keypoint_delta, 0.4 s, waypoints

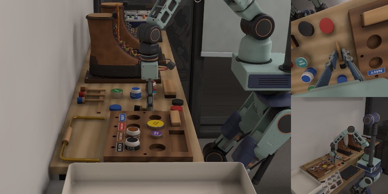R 24 662 1590, 3 100 1, 1 1 -100, 22. Base. Camera 687, 0 37 93, 100 -1 0

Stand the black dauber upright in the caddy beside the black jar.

R434512499612470500612469500 B500500500
